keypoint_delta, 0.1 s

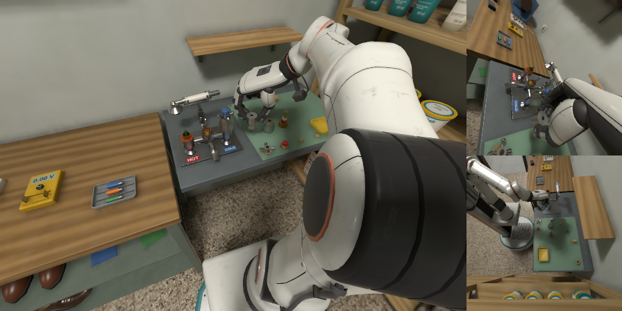R 67 399 538, 1 98 21, -94 -6 33, 29, tips 22 42 176, 33 93 178, 8 92 177, -14 61 79, -31 59 72. Base. Head -17 49. Camera 1416, 0 75 66, 100 0 0

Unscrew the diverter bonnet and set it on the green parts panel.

R531543518488500503516502494t502520494i498488497m501492497r500500500l501500501 B500500500
